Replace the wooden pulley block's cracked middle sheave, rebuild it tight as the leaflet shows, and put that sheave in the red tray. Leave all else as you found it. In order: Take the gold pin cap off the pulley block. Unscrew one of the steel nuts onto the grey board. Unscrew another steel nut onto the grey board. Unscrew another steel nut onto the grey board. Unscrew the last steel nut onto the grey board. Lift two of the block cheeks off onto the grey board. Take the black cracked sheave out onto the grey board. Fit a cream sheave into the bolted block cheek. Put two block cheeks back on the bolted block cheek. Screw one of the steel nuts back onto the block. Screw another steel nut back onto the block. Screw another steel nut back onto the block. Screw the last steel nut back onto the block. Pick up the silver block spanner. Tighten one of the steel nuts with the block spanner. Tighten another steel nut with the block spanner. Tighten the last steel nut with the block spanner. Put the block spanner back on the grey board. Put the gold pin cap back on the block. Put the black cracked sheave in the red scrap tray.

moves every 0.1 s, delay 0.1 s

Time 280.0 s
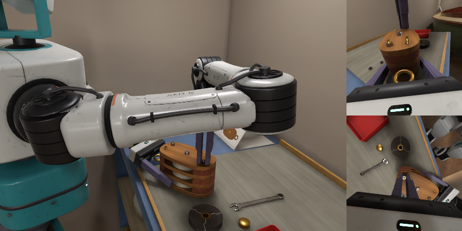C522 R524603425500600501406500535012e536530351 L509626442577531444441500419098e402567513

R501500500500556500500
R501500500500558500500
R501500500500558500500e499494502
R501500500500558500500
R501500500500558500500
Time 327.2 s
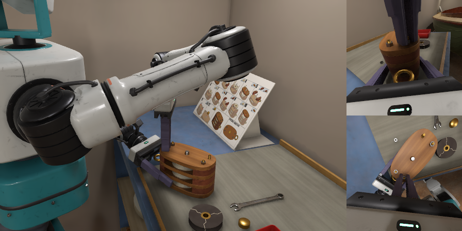C522 R496604445500600500467501406012e526518379 L509626442577531444441500419098e402567513

R499500500500521500500
hold
hold
R499500500500500501515
R499500500500500501510
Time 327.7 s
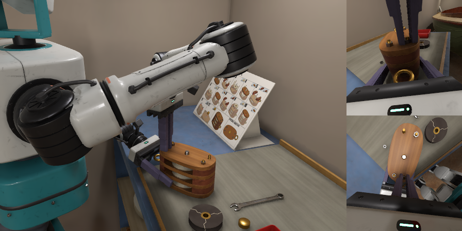C522 R496604445500600500449500414012e526517379 L509626442577531444441500420098e402567513

hold
hold
R500500500500499500500
hold
R501500500500496500500
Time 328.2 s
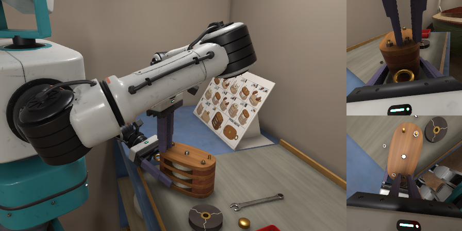C522 R496604445500600500450500413022e526517379 L509626442577531443440500420098e402567513

R501500500500476500500
R500500500500454500500
R500500500500444500500e502506500
R501500501500443500500
R501500501500443500500
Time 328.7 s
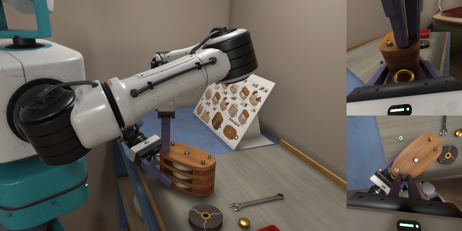C522 R496604446500600500537500407022e527520379 L509626442577531444441500420098e402567513

R500501500500443500500
R500500500500442500500
R500500500500442500500
R500500500500443500500e501504500
R500500500501443500500
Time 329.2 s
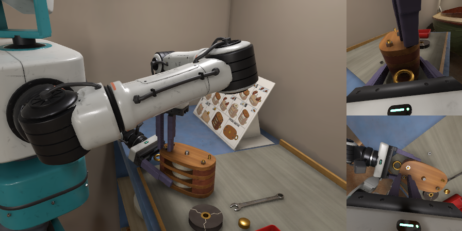C522 R496604445500600499598500479022e528524379 L509626442577531444441500420098e402567513

R500500500501443500500
R501501500500443500500
R500501500500442500500
R500500500500442500500
R500500500500443500500e500503501
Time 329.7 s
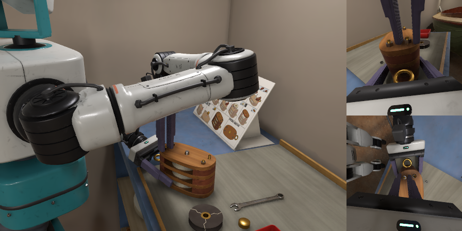C522 R496604445500600500564500577022e529528378 L509626442577531444441500420098e402567513

R500500501500443500500
R500500500500442500500
R500500500500442500500
R500500500500443500500
R500500500500443499500
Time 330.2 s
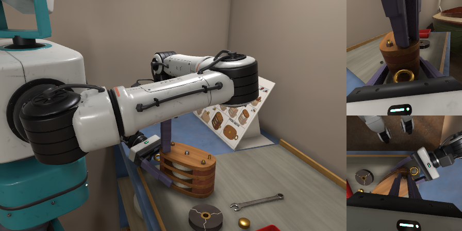C522 R496604446500600500461500592022e530531378 L509626442577531444441500420098e402567513

R500500500500443499500e500500500
R500501500500443500500
R500500500499442500500
R501500500499446500500
R500500500500467500500
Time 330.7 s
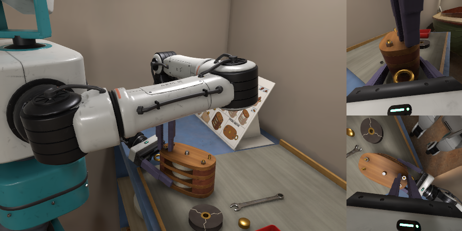C522 R496604445500600500401500510022e530533379 L509626442577531444441500420098e402567513

R500500500500489500500
hold
R500500500500500500500
R500500500500500500478
hold
hold
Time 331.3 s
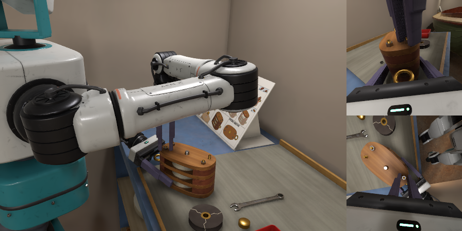C522 R496604445500600500400500500020e530533378 L509626442577531444441500420098e402567513

hold
R500500500500504500500
R500500500500524500500
R500501500500545500500
R500501500500554500500e499495501
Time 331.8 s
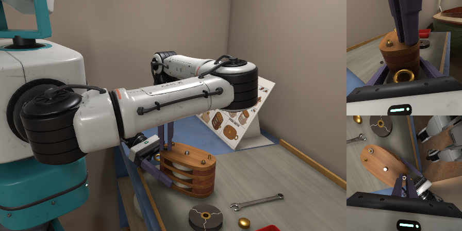C522 R496604445500600500403500525012e530533378 L509626442577531444441500420098e402567513

R500501500500555500500
R500501500500555500500
R500501500500556500500
R500501500500556500500
R500501500500556500500e499493500
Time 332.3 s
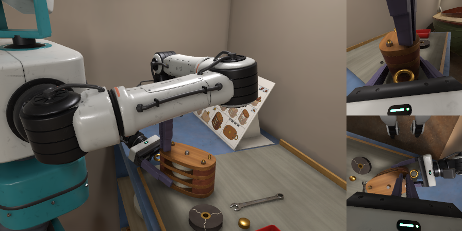C522 R496604446500600500474500596012e529531379 L509626442577531444441500419098e402567513

R501501500500556500500
R501501499500556500500
R500501499500556500500
R500501499500556500500
R500501499500556500500
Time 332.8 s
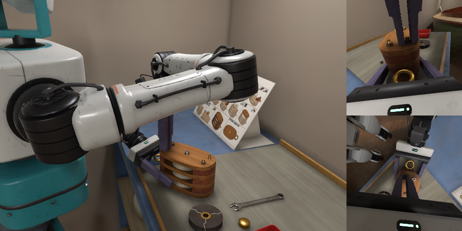C522 R496604446500600500572500570012e529528379 L509626442577531444441500419098e402567513

R500501499500556500500e498491500
R500501499500556500500
R500501499499556500500
R500501499499555500500
R499501499500555500500
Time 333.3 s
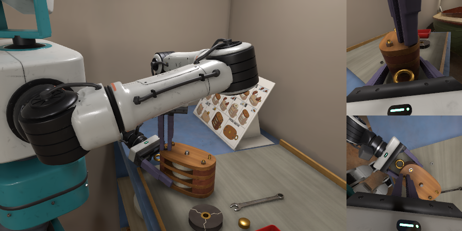C522 R496604446500600500596500471012e528524379 L509626442577531444441500419098e402567513

R499501499500556500500
R499501499500556500500
R499501499499556501500e497491501
R499501499499556501500
R499501499500556500500
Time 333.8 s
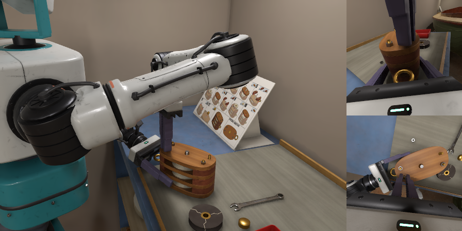C522 R496604446500600500522500402012e527520379 L509626442577531444441500420098e402567513

R499501500500556500500
R499501500500555500500
R499501500500552501500
R499501500500533501500
hold
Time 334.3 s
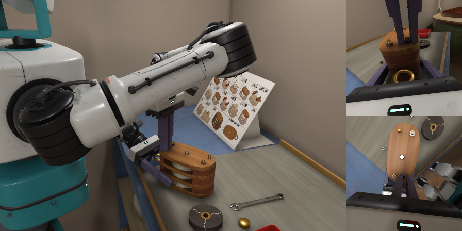C522 R496604445500600501430501428012e526516379 L509626442577531444441500420098e402567513

hold
hold
R499501500499500500514
R499501500499500500511
hold
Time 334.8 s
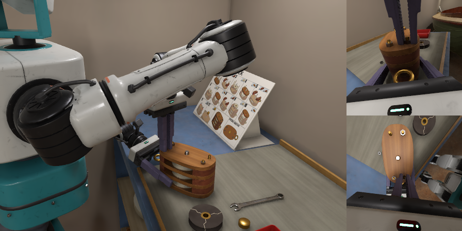C522 R496604445500600500427500431014e525516380 L509626442576531443440500420098e402567513

hold
hold
hold
R503494501500496500500
R507483502500490500500
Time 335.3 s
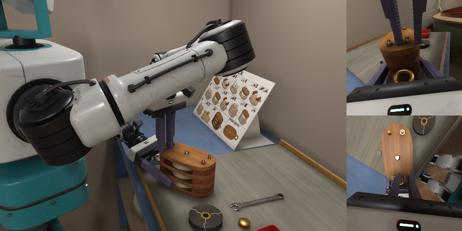C522 R497603446500600500431500428023e525516379 L509626442577531444441500420098e402567513

R519480506500478500500
R537487512501463500500e509519495
R550496516500454500500e512534497
R553501515500452500500
R550507515500452500500
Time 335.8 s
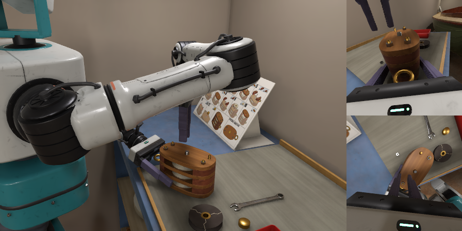C522 R516598452499600500489500401023e529525378 L509626442577531444441500420098e402567513

R544522514500450499500
R535538511500448499500
R520550506501448499500
R506552503501452499500
R501542501501462499500
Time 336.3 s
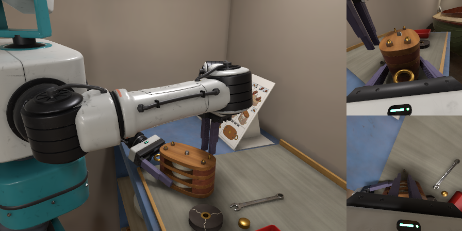C522 R531618456499600499574500433023e528539383 L509626442577531444441500420098e402567513

R500528501501475499500
R500514500501488500500
hold
hold
R500507501
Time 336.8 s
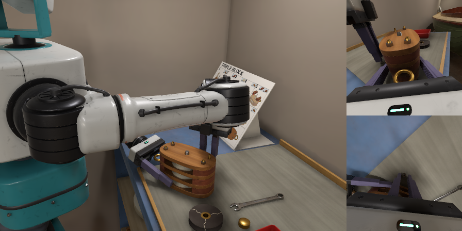C522 R531626456500600500588500452023e528543383 L509626442577531444441500420098e402567513

R500514502
R500515502500501500500
R500510501
hold
hold
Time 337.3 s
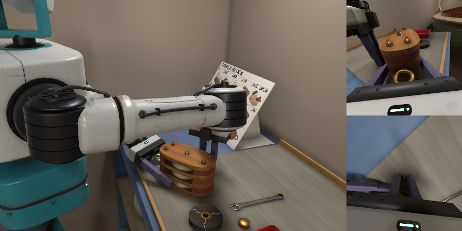C522 R531631457500600500587500451023e527546384 L509626442577531444441500420098e402567513

hold
R500500500500500500477
hold
hold
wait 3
R500495500500493500500
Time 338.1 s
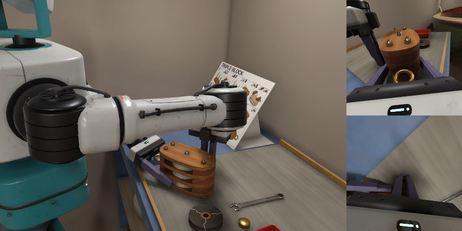C522 R531631457500600500587500451012e528546384 L509626442577531444441500420098e402567513

R500485500500482500500
R501476500500470500500
R500472500500458500500
R500471500500451500500
R500471500500449500500
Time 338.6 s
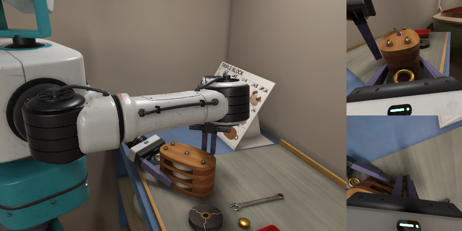C522 R531620457500600500600500502012e529540382 L509626442577531444441500420098e402567513

R500471499499449500500
R500471499499448500500
R500472497500448500500
R499473493500449500500
R498477487499449500500
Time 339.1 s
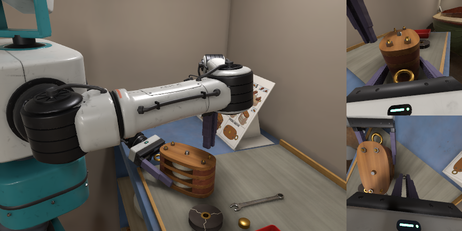C522 R531605456501600500554499584012e529534380 L509626442577531444441500420098e402567513

R498482480499448500500
R498488475500448501500e508492477
R498494472499449501500
R497498471499449500500
R497500472499449500500
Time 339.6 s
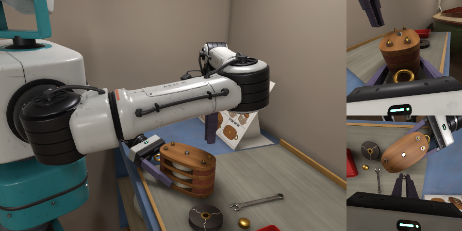C522 R530597443500600501460500592012e534531366 L509626442577531444441500420098e402567513

R497503475499453500500
R498508481499461500500
R499509488500474500500
R499505495500488501500
hold
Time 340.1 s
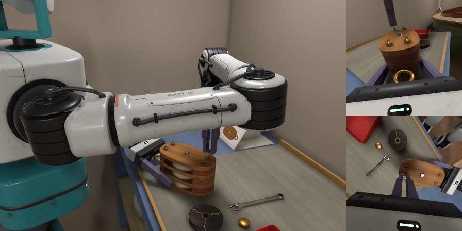C522 R529600433500600501410500545012e536534358 L509626442577531444441500420098e402567513

hold
hold
R501503500
R501507499
R501509499
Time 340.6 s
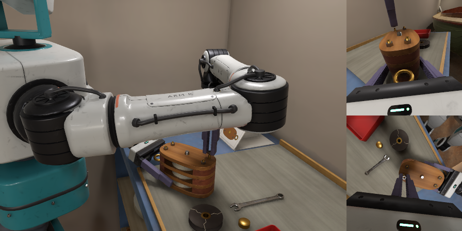C522 R529601433500600500410500544012e536534358 L509626442577531444441500420098e402567513

R501508500
hold
hold
hold
R500503500500524500500
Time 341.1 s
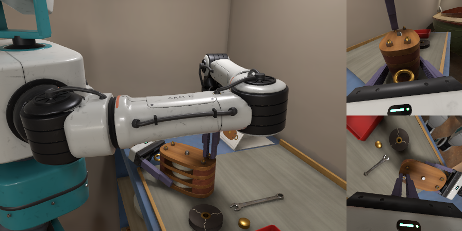C522 R529603433500600500412500548012e536535357 L509626442577531444441500419098e402567513

R500503500500548500500
R501503500500556500500e500497500
R501503500499557500500
R501503500500557500500
R501502500500557500500
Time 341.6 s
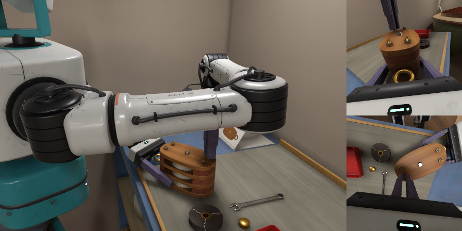C522 R529603433500600500498500600012e536534358 L509626442577531444441500419098e402567513

R501502499500557500500e499495501
R501502499500557500500
R501502499500557500500
R501502499500557500500
R501502499500558500500
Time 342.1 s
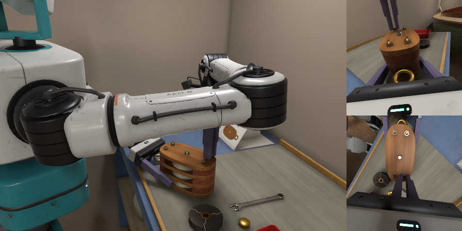C522 R529603433500600500581500559012e536532358 L509626442577531444441500419098e402567513

R500502499500558500500
R500502499500557500500
R500502499500557500500e500496499
R500502499500557500500
R500502499500557501500
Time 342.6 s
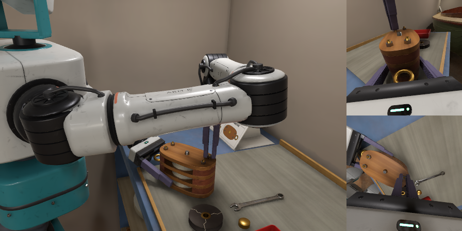C522 R529603433500600500590500456012e535531358 L509626442577531444441500420098e402567513

R500502499500556501500
R500502499499557500500e499495501
R499502499499557500500
R499502499500556501500
R499502500500556501500
